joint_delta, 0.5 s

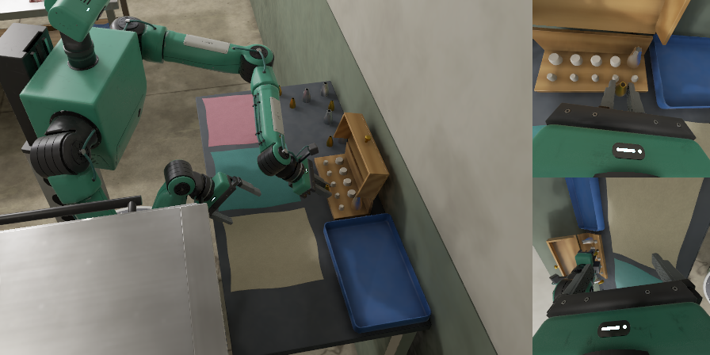R joints 21 14 -8 140 -156 109 -89, 529 -197 993, 68 24 -69, -60 -36 -71, 110. L joints 82 6 -95 81 34 -84 92, 747 -42 924, 73 17 -66, 20 -98 -2, 21. Torso joints 609. Base. Camera 750 -1061 2126, -12 65 -75, 99 17 0

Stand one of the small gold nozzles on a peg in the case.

R500500500501501501500500 L493441502365502565457495 B500500500
